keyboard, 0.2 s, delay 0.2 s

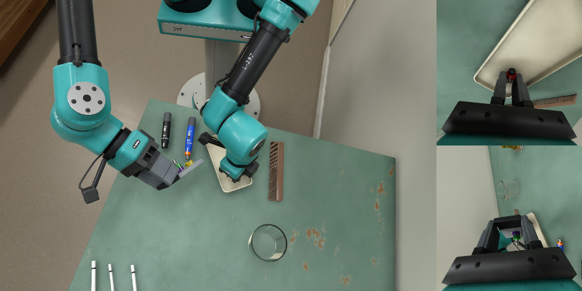R -92 537 165, 75 52 -41, -55 83 6, 43. L 73 718 236, 1 100 -9, 65 6 76, 14. Camera 1588, 3 92 40, 100 -3 0

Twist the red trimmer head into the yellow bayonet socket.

R> x10 L> r18 q1 x14
